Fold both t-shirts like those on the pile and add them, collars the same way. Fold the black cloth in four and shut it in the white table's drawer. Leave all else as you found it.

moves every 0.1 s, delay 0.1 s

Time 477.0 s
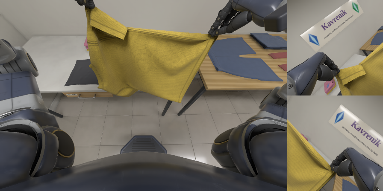C560 R554545330486586549476449583000t515543624i522548625m506550626r487547622l473549609e615576283 L464527328516586548472550418000t512454623i521454624m504446627r487453621l472451610e401555304 E500560

hold
hold
hold
hold
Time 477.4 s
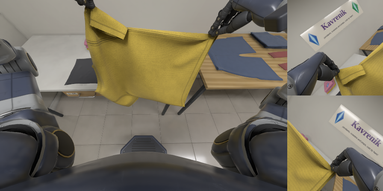C560 R554545330486587548476450583000t515543624i522548625m506550626r487547622l473549609e615576281 L464528328516587547473550418000t512454623i521454624m504446627r487453621l472451610e401555301 E500560

hold
hold
hold
hold
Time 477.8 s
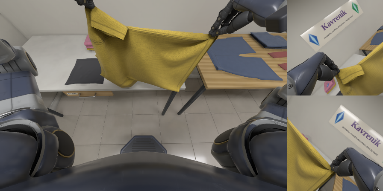C560 R554545330487586549476450583000t515543624i522548625m506550626r487547622l473549609e615576282 L464528328516587547472550418000t512454623i521454624m504446627r487453621l472451610e401554302 E500560

hold
hold
hold
hold
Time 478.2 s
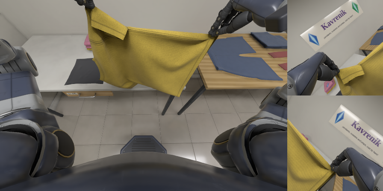C560 R554545330486586548476450583000t515543624i522548625m506550626r487547622l473549609e615576281 L464528328516587547473550418000t512454623i521454624m504446627r487453621l472451610e401554302 E500560

hold
hold
hold
hold
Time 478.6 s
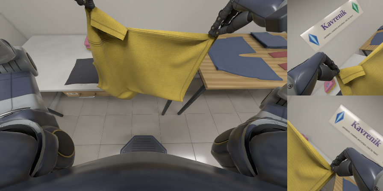C560 R554545330486586548476450583000t515543624i522548625m506550626r487547622l473549609e615576281 L464528328516587547472550418000t512454623i521454624m504446627r487453621l472451610e401554302 E500560

hold
hold
hold
hold
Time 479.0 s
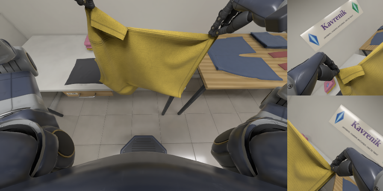C560 R554545330486586548476450583000t515543624i522548625m506550626r487547622l473549609e615576281 L464528328516587547472550418000t512454623i521454624m504446627r487453621l472451610e401554302 E500560

hold
hold
hold
hold
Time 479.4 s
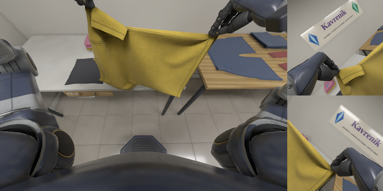C560 R554545330486586548476450583000t515543624i522548625m506550626r487547622l473549609e615576281 L464528328516587547473550418000t512454623i521454624m504446627r487453621l472451610e401554302 E500560

hold
hold
hold
hold
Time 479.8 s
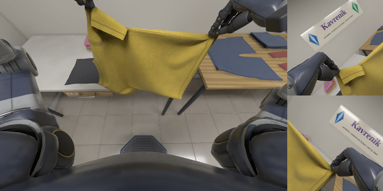C560 R554545330486586548476450583000t515543624i522548625m506550626r487547622l473549609e615576281 L464528328516587547472550418000t512454623i521454624m504446627r487453621l472451610e401554302 E500560

hold
hold
hold
hold
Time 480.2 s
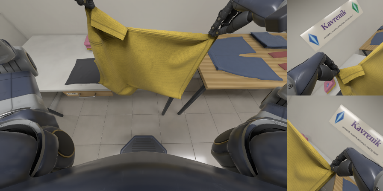C560 R554545330486586548476450583000t515543624i522548625m506550626r487547622l473549609e615576281 L464528328516587547472550418000t512454623i521454624m504446627r487453621l472451610e401554302 E500560

hold
hold
hold
hold
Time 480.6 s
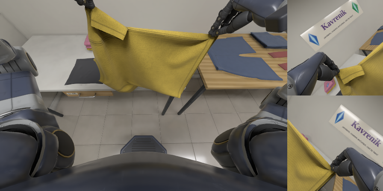C560 R554545330486586548476450583000t515543624i522548625m506550626r487547622l473549609e615576281 L464528328516587547472550418000t512454623i521454624m504446627r487453621l472451610e401554302 E500560

hold
hold
R500506492499500499500e505499490 L500506492499501501500e493500494
R500512486497500499500e510499482 L500512486497502501500e486499489
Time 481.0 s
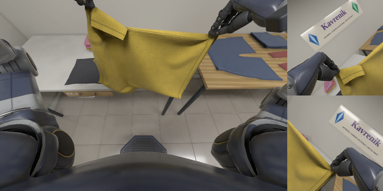C560 R554545330486586548476450583000t515543624i522548625m506550626r487547622l473549609e615576281 L464528328516587547472550418000t512454623i521454624m504446627r487453621l472451610e401554302 E500560

R500514483496500499500e508502484 L499514483497502501500e484499486
R499514483496500499500e505506489 L499514484497502501500e484500484
R499515485496500499500e506503485 L500515485496502502500e485499485
R500516487496500499500e508502480 L500516487496502502500e485498484
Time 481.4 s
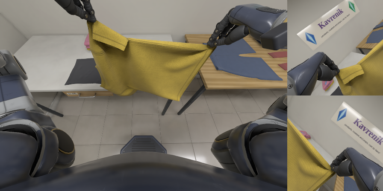C560 R554551323488589544475454585000t515543624i522548625m506550626r487547622l473549609e618577275 L464534322516589543469546417000t512454623i521454624m504446627r487453621l472451610e394554296 E500560

R500521491496500499500e504510484 L500521492496501501500e482502480
R500526496496500500500e498520490 L500527496496500501500e479506477
R499529500496500499500e495524492 L500529499496500501500e484509478
R499529501496500499500e494524492 L499529501496500501500e490514487
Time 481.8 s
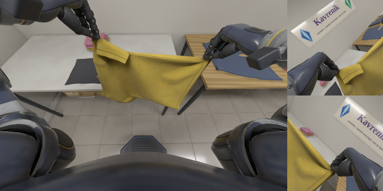C560 R554561320489592539475460588000t515543624i522548625m506550626r487547622l473549609e620581268 L464544318514592537467540414000t512454623i521454624m504446627r487453621l472451610e386554288 E500560

R500529501496500499500e493525491 L500529501497500501500e495519494
R500529500497500499500e492525490 L500529500497500501500
R500529500497500499500e491525489 L500529500497500501500
R500529500496500499500e490525488 L500529500497500502500
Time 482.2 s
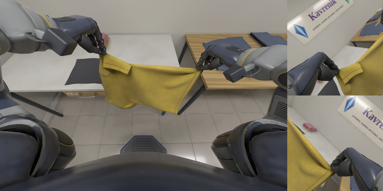C560 R554574320490594533474465590000t515542624i522548625m506550626r487547622l473549609e617592263 L464557319513594532467535412000t512454623i521454624m504446627r487453621l472451610e383561284 E500560

R500529500496500498500e489524487 L500529500496500502500
R499529500497500498500e487524486 L500529500496500501500
R499529500497500499500e486525485 L500529500497500501500
R500527500497500499500e486522485 L499526500497500502500
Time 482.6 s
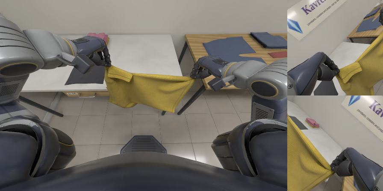C560 R554588321492596528474471592000t515542624i522548625m506550626r487547622l473549609e612604257 L464571319511596527466529411000t512454623i521454624m504446627r487453621l472451610e383570282 E500560

R500516499 L500516499
R500504499
R500499499500500500500
R500499499
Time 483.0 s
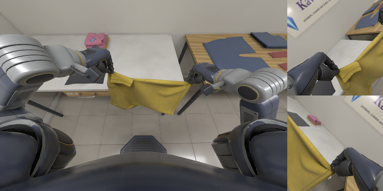C560 R554595321493597525473474593000t515542624i522548625m506550626r487547622l473549609e608610253 L464578319509597524465526410000t512454623i521454624m504446627r487453621l472451610e383575280 E500560

hold
hold
L499499499
hold
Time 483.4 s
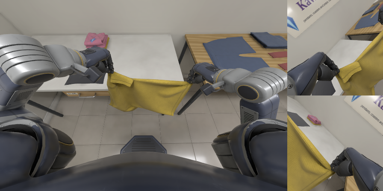C560 R554595321493597525473474593000t515542624i522548625m506550626r487547622l473549609e608610253 L464578319509597524465526410000t512454623i521454624m504446627r487453621l472451610e383575280 E500560

L500499499
hold
L500499499
hold
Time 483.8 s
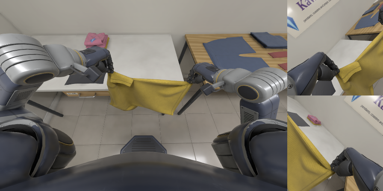C560 R554595321493597525473474593000t515542624i522548625m506550626r487547622l473549609e608610253 L464578320509597524465526410000t512454623i521454624m504446627r487453621l472451610e383575280 E500560

hold
hold
hold
hold
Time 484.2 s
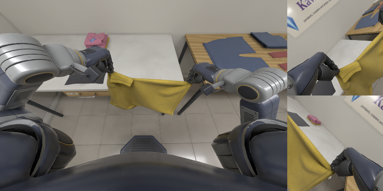C560 R554595321493597525473474593000t515542624i522548625m506550626r487547622l473549609e608610253 L464578320509597524465526410000t512454623i521454624m504446627r487453621l472451610e383575280 E500560

hold
hold
hold
hold
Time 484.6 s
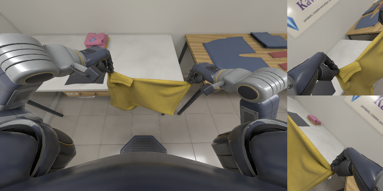C560 R554595321493597525473474593000t515542624i522548625m506550626r487547622l473549609e608610253 L464578320509597524465526410000t512454623i521454624m504446627r487453621l472451610e383575280 E500560

hold
hold
hold
hold
hold
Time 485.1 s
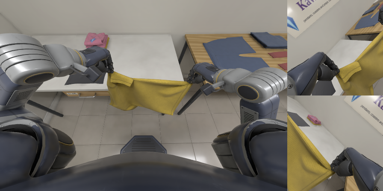C560 R554595321493597525473474593000t515542624i522548625m506550626r487547622l473549609e608610253 L464578320509597524465526410000t512454623i521454624m504446627r487453621l472451610e383575280 E500560

hold
hold
hold
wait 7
R501507509499500500500 L500507510499500500500
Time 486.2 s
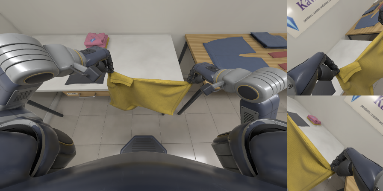C560 R554595321493597525473474593000t515542624i522548625m506550626r487547622l473549609e608610253 L464578320509597524465526410000t512454623i521454624m504446627r487453621l472451610e383575280 E500560

R501515518498500499500 L500515522
R500518522498501499500 L500519526499499500500
R499518522 L499519526499499501500
R500517522499500500500 L499518525498499501500
